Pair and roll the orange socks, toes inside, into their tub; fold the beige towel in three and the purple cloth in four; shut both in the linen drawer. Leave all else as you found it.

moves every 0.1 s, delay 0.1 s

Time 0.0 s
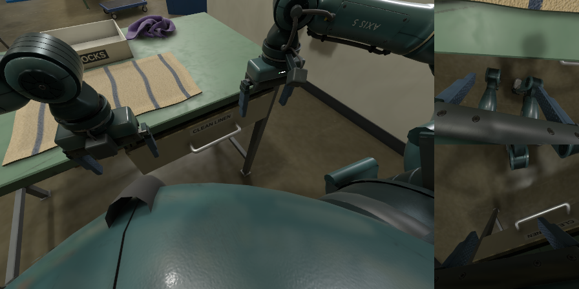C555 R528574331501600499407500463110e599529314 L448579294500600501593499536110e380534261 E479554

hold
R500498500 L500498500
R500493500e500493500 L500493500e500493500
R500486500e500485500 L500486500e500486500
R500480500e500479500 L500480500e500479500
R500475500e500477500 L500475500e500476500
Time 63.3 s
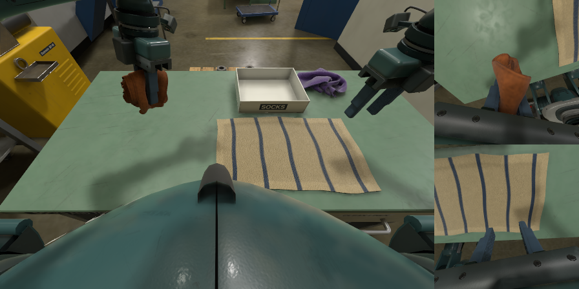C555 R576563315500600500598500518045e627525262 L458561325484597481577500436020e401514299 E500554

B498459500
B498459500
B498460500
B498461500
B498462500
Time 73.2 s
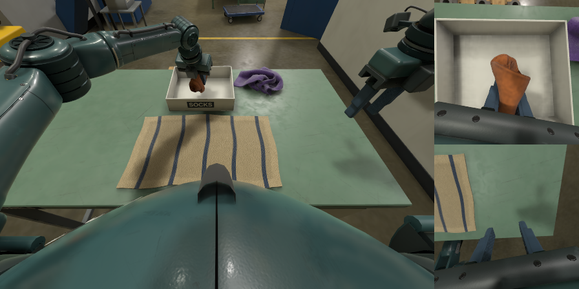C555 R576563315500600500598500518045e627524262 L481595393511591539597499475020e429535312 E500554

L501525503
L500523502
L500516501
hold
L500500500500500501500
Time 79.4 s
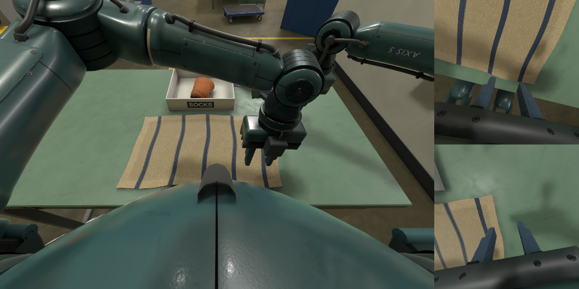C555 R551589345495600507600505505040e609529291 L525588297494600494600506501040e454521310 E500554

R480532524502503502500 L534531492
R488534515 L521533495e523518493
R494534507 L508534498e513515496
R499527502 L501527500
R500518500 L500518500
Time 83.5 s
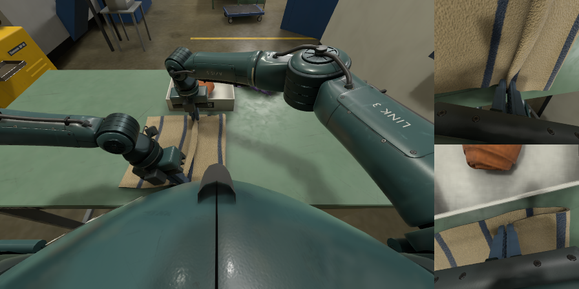C555 R478608355507599511600493501003e537539311 L475607293542590494591458501005e380539283 E500554

R491499501500500502500 L491497500499500511500
R487499501500500503500 L486495500499500517500
R483496500500499503500 L484491500500500520500
R485483499500499503500 L486481501500500520500e520475520
R490469499500500503500 L490471501500500518500e521470518
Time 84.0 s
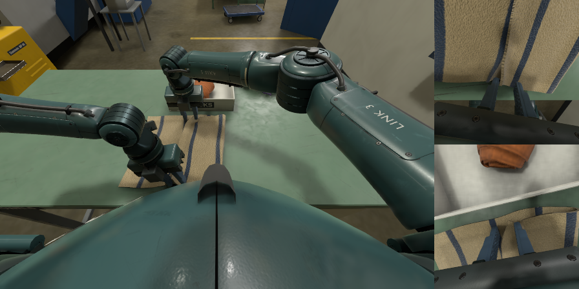C555 R474607355504599510600496501028e533539310 L470605293526596493597474501028e384534289 E500554

R494458500 L493462501500500514500e516469511
R496454500500500502500 L496458500500500510500
R497452499 L498455500
R500455500 L500457500
R501471500 L500472500
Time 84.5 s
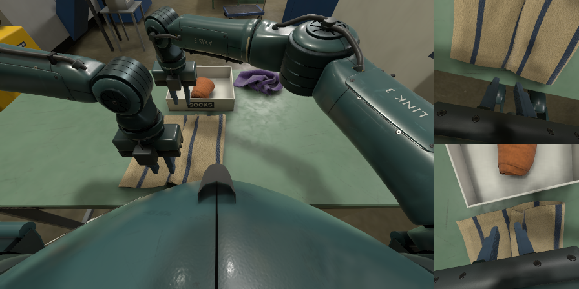C555 R469586355500599511600500501028e533529310 L466585293500600493600500501028e391519293 E500554

L500490500
hold
hold
hold
L500500500
B500502500
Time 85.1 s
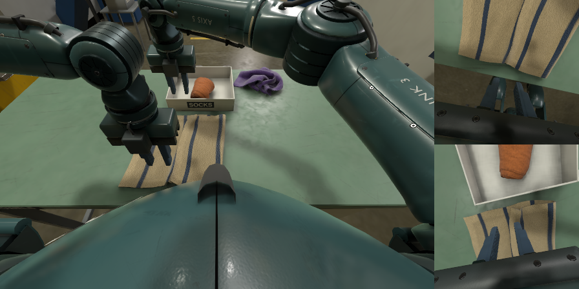C555 R469579355500599510600500501028e533525310 L466577293500600493600500501028e391516292 E500554

B500506500
R499500500 B500513500
B499521500
B499527500
B499531500
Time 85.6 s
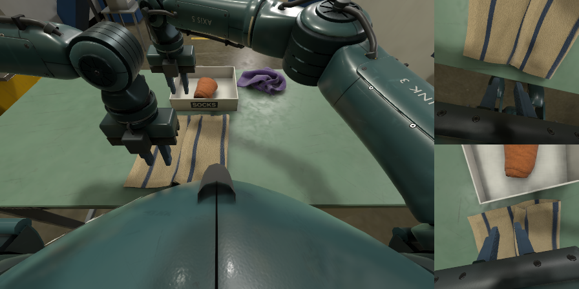C555 R469579355500599510600500501028e532525310 L466577293500600493600500501028e390516292 E500554

B499534500
B499535500
B499534500
B499531500
B499527500
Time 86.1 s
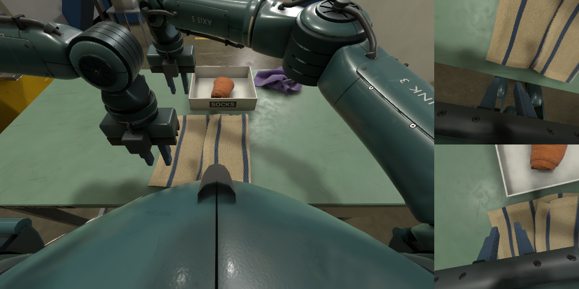C555 R469579355500599510600500501028e531525310 L466577293500600493600500501028e389516292 E500554

B500522500
B500516500
B500509500
B504504500
B514504500
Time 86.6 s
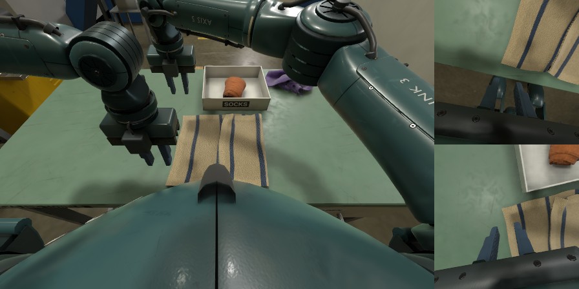C555 R469579355500599510600500501028e533525310 L466578293501600493600499501028e391516292 E500554

B525507499
B527508499
B518506499
hold
hold
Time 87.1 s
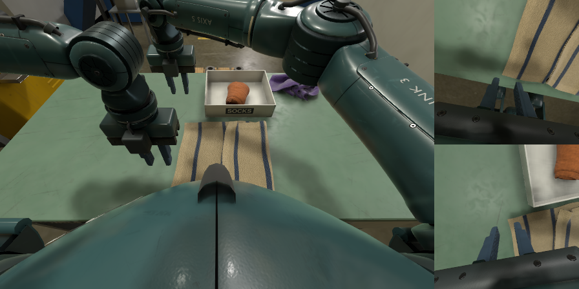C555 R469579355500599510600500501028e533525309 L466578293501600493600500501028e391516291 E500554

hold
hold
hold
hold
R502512489499501498512 L502522492500500498512
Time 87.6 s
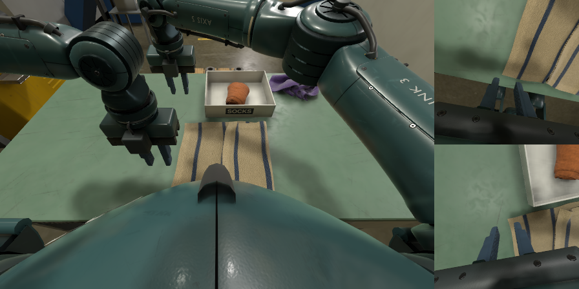C555 R469579355500599510600500501028e533525310 L466577293500600493600500501028e391516292 E500554

R504525479498501495500 L503543485500501496500
R505532477497501495500 L503550483500501495500
R504533482498501496500 L503544487500501496500
R503536489 L502535492
R501538494499500499500 L501526496500500499500e502513503
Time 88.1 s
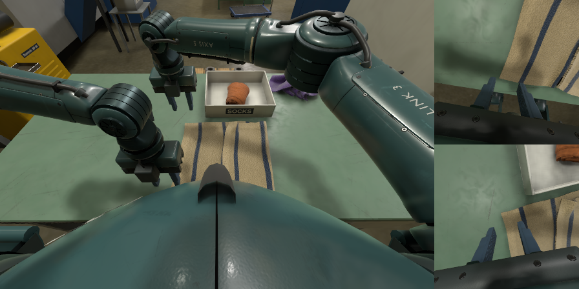C555 R471590347506600508600494500040e535530311 L467596287506600493600494500040e390527294 E500554

R500538498 L500521499e501510502
R499536499 L500520500e501511502
R500527500 L500518500e501510502
R500518500 L500514500e501507502
R500508501 L500508500
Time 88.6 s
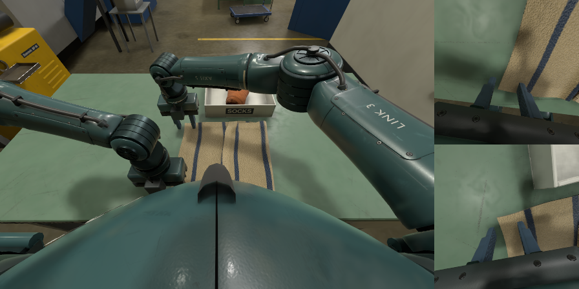C555 R471609345507600506600493500040e534539310 L468607286507599493600493500040e391533295 E500554

hold
hold
R502505500500500500460 L502504500499500499460
R505504500 L504504500
R508504501 L507504500
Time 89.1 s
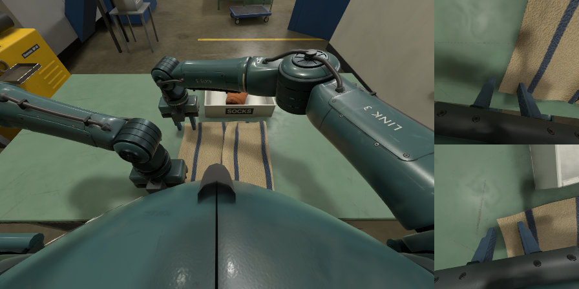C555 R471610345506600507600494500039e534540311 L468609287506600494600494500040e392534296 E500554

R508504501 L509504500
R507504501 L507504500
R506504500 L506504500
R505504500 L503504499499500501500
R505502501 L502502499
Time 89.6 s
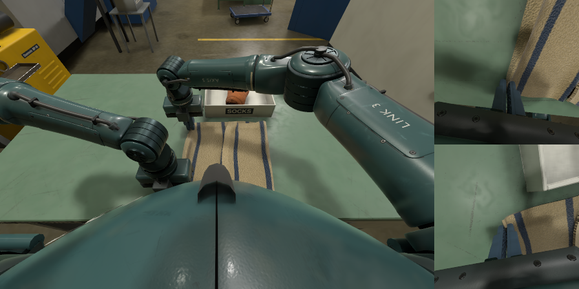C555 R474609345507600507600493500004e537539312 L471608287508599494600492500004e395534298 E500554

R509489501500500504500 L507489499499500503500
R514473502500500508500 L513474499499500504500
R523462502500500510500 L522464500500500505500
R530460500500500510500 L528462500500500505500
R536463500500500510500 L535465500500500505500
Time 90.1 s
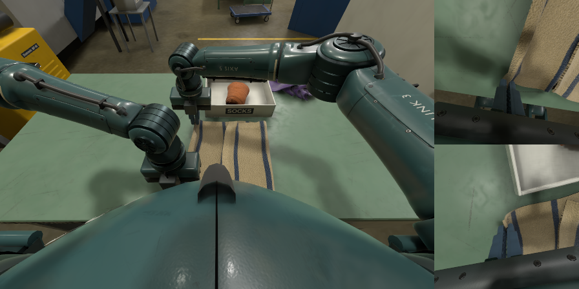C555 R480601345498600507600502500004e550535313 L477599286503600493600497500003e403529303 E500554

R541467501500500510500 L539470500500500505500e551476515
R544474501500500511500 L542477500500500505500
R546482501500500511500 L543485500500500505500
R546497500500500511500 L543498499500500504500
R546510500500500511500 L543511499500500504500
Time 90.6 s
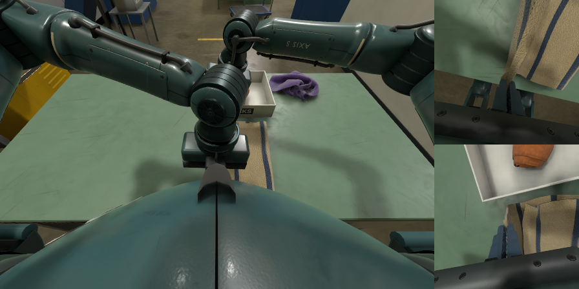C555 R501586345479598507598521500004e580531309 L497585286493600493600507500003e429519310 E500554

R544521500500500510500 L541522500500500504500
R541527501500500510500 L539528500500500505500
R537531501501500510500 L534532500500500505500
R533532501501500510500 L530532500501500504500
R526528501500500510500 L524529500501500504500
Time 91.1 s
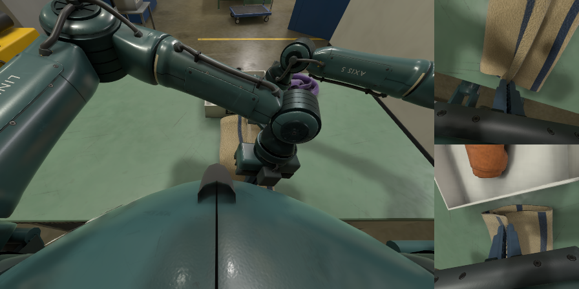C555 R523597345461592507592539500004e603541296 L518596286484598493599516500003e456525310 E500554

R519523501500501509500 L518523500500500504500
R511513501501501506500 L510514500
R504505500 L503506500
R501500500500500500500
hold
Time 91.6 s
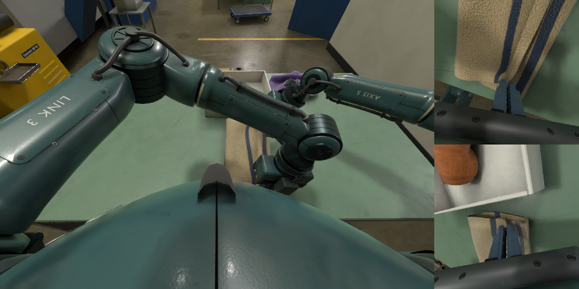C555 R532606345450586508586550500004e610547288 L527605286479598493598521500003e467532307 E500554

hold
R500500501500500500524 L500501500500501500525
R501499501500500499500 L501500500
R506497500500500493500 L505499501500500497500e500498500
R510496499500500485500 L510499501500500494500e497498501
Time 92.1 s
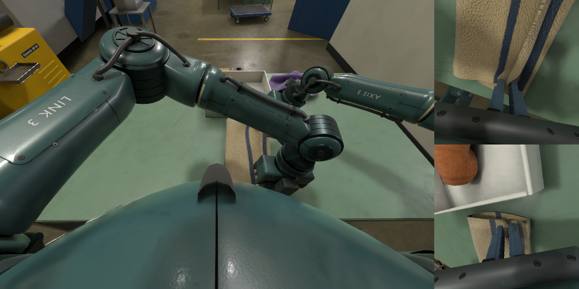C555 R532606345450586507587550500009e610547288 L527605286479598493598521499010e468532307 E500554

R514494499500500479500 L513499501500500491500e495501502
R515490500500500476500 L515496500500500490500e494499502
R514479501500500476500e483475518 L513481501500500490500
R511469502500500478500e483472517 L507465501500500491500
R510466510503500484500 L493458503500499494500
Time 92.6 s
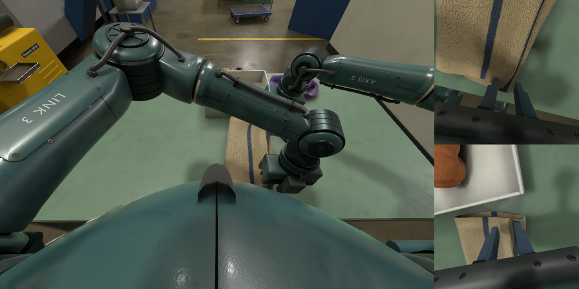C555 R538602345480598507598520500028e605538294 L533603286492599493600508499028e466529308 E500554

R511474519507500490500 L478462505501499497500
R514480529510500496500 L466467508
R515483534512500499500 L457471509502500499500
R515484537513500500500 L454473509502500500500
R515485537514500500500 L453473509
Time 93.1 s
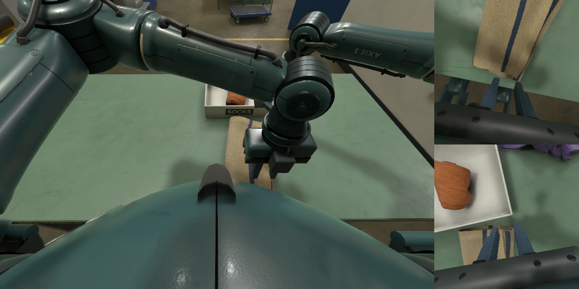C555 R545588356500598521600500500028e602531297 L521583289501600495600499500028e448520311 E500554

R515485536514500500500 L454473509501500501500
R515485536513500500500 L454473510502500501500
R515484536513499500500 L454472510502499501500
R514485534513499500500 L457474509
R509491521509500500500 L472484505501500500500
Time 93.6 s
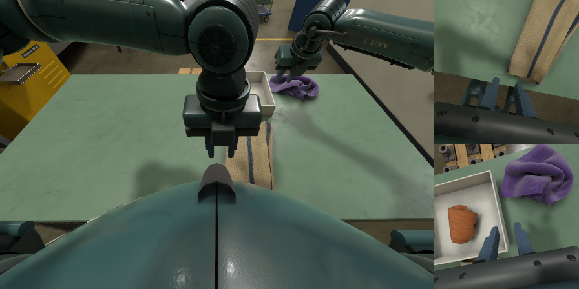C555 R552581374500591541600500500028e603530296 L499570293501600499600499500028e422513307 E500554

R503497508
hold
hold
hold
hold
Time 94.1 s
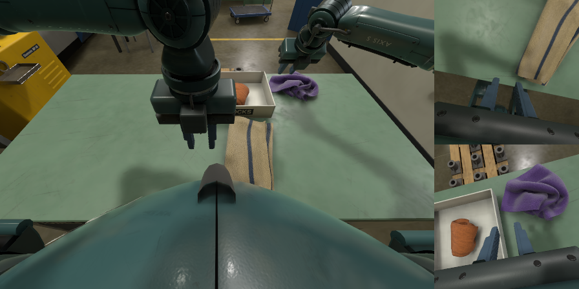C555 R555578381499586550600500501028e603530296 L490564295501600500600499501028e415512305 E500554

R500500499 L500500500
hold
R500500499
hold
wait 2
R503508518495498499503 L480500504
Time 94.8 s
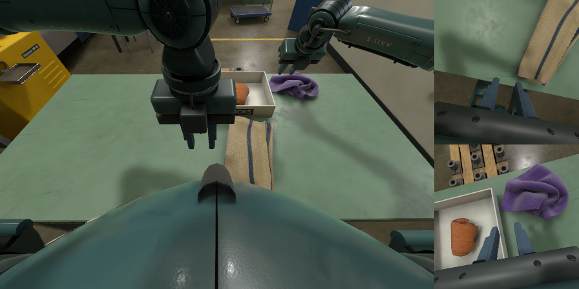C555 R555578381500586550600500501028e603530296 L490564295500600500600500501028e415512305 E500554

R506515536490496498500 L460500508
R504518539488496497500 L454500510
R503515532490497497500 L461500508
R505515526492497498500 L465500507
R504522518495498499500 L459500508e464508473
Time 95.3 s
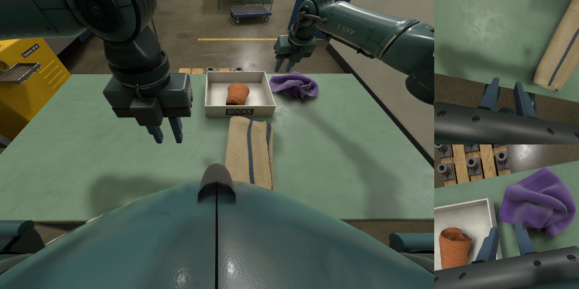C555 R557584395501593537600497506031e587532306 L474564298501600500600499501028e398516297 E500554

R501530511 L452500510e460509466
R500536505 L449500510e461510462
R500536502 L448500510
R501536500 L448500510
R500533500 L449500511
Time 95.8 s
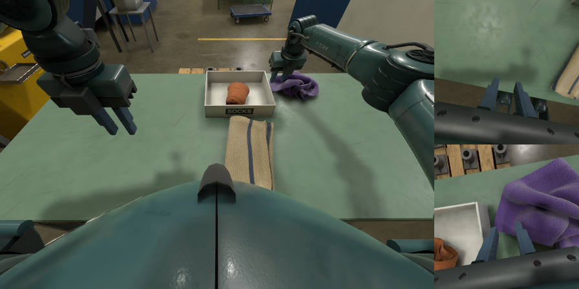C555 R558601401501595532600496508031e575540310 L446564304501600500600499501028e378521279 E500554

R500526500 L458500509499500501500
R500517500 L469500506
R500509500500500500497 L484500503
hold
hold
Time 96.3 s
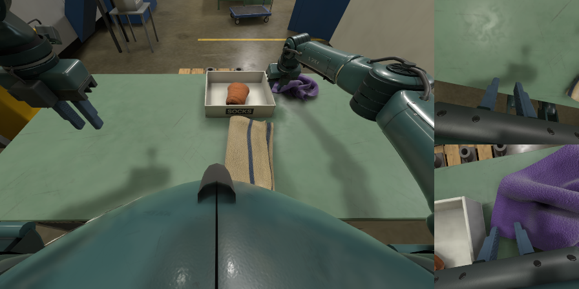C555 R558609401501594533600496508028e573545311 L430564307500600500600500501028e369526266 E500554

hold
hold
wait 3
L501500502
hold
hold
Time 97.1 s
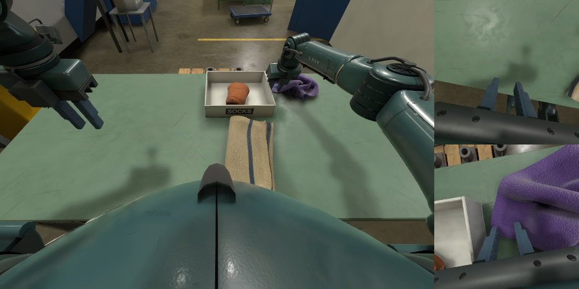C555 R558609401501594533600497508028e573545311 L430563307500600500600500501028e369526266 E500554

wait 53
R503505500499500500490
R505504500499500500490
R506504500500500500490
R506504500500500500491 L500500501
R507504500499500499491
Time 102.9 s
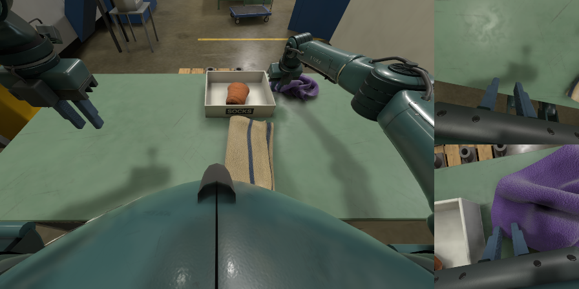C555 R559609401500594533600497508018e574545310 L430563308500600500600500501028e369526266 E500554

R507504500499500499491
R504503499499500500493
R503500499500501500495
R502486499
R502469499
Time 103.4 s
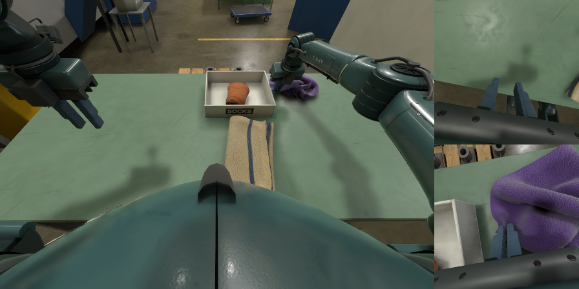C555 R561608401501594533600496508005e574545310 L430563308500600500600500501028e369526266 E500554

R502456497500499500500
R503454493501499501500
R504452489503498501490e531473489 Le500501500
R505450484504498501500
R505449481505497502500
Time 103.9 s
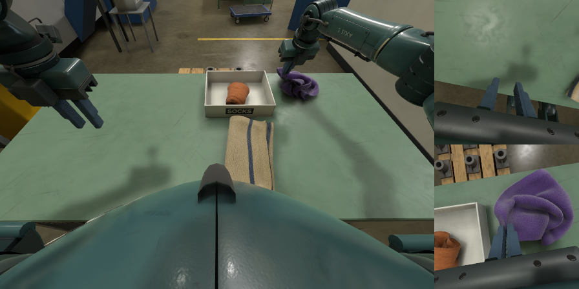C555 R563585397500593536599497510004e584534307 L430563308500600500600500501028e369525266 E500554

R504449481505497502500
R505449481505497502500
R505450481504497502500
R505449481505497502500
R503449481505497501500
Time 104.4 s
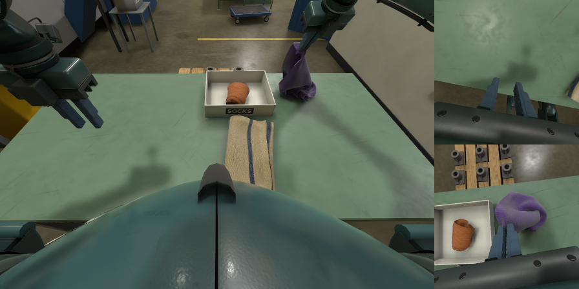C555 R566559387494590544599499514004e600523298 L430563308500600500600500501028e369526266 E500554

R500449481505497501500
R496449482505496502500
R491449483506495502500
R485449484507494502500
R482450485507494502500
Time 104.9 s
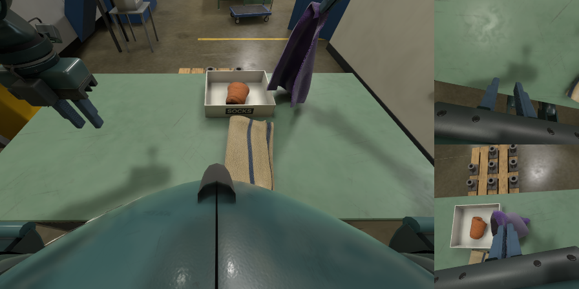C555 R564532378489584553598500521004e606515290 L430563308500600500600500501028e369526266 E500554

R481450485507493502500e498481494
R480453485506493502500
R477456486506494502500
R473463489506495502500
R470468490505496501500
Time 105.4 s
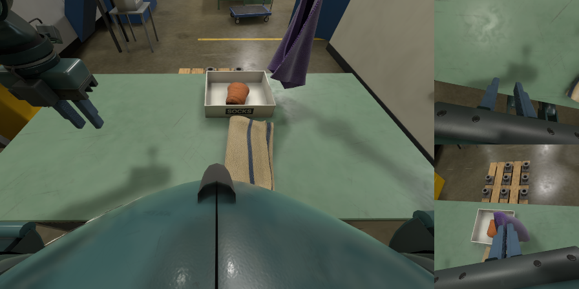C555 R553507370479577561595500532004e604506288 L430563308500600500600500501028e369526266 E500554

R466475492503497501500
R463480493
R459487495
R457490496
R455492497
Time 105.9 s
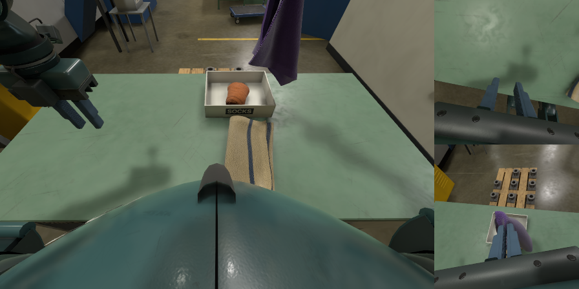C555 R534496366477574563594500535004e595498291 L430563308500600500600500501028e369526266 E500554

R455493497
R455494497
R455493497
R455493497
R455493497
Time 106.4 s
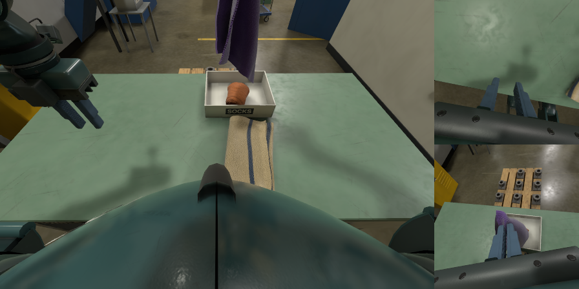C555 R510492365477574563594500534004e578492296 L430563308500600500600500501028e369526266 E500554

R455493497
R455493497
R455493497
R458494497
R473496498
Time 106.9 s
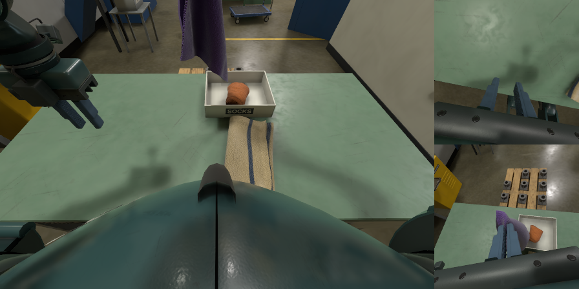C555 R489489363477574563594500534004e557487297 L430563308500600500600500501028e369526266 E500554

R490498499
hold
hold
hold
hold
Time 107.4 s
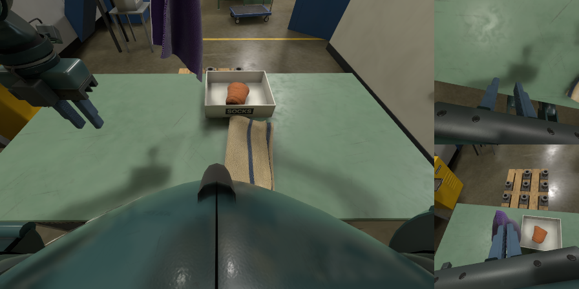C555 R482488363477574563594500535004e550486296 L430563308500600500600500501028e369526266 E500554

hold
hold
hold
hold
hold
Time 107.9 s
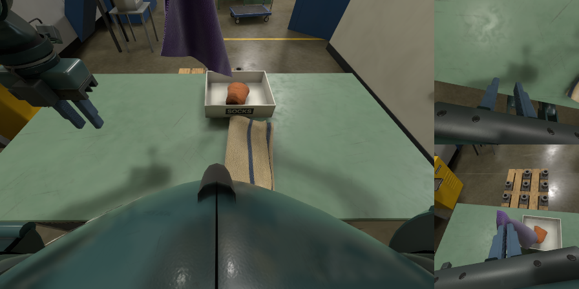C555 R482488363477574563594500535004e550486296 L430563308500600500600500501028e369526266 E500554

hold
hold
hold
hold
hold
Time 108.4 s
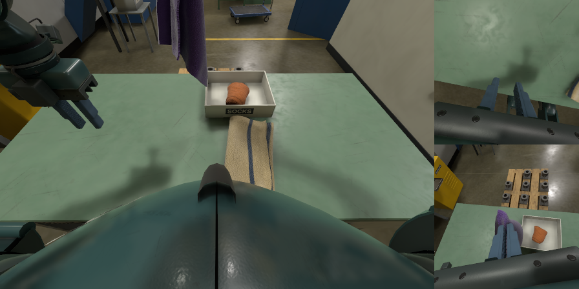C555 R482488363477574563594500535004e550486296 L430563308500600500600500501028e369526266 E500554

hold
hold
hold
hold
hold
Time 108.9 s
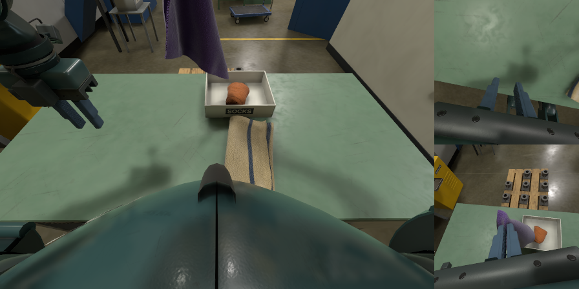C555 R482488363477574563594500535004e550486296 L430563308500600500600500501028e369526266 E500554

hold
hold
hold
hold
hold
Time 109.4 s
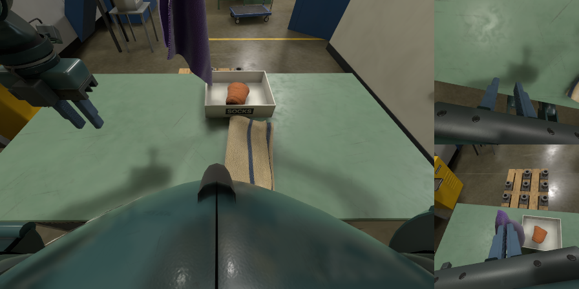C555 R482488363477574563594500535004e550486296 L430563308500600500600500501028e369526266 E500554

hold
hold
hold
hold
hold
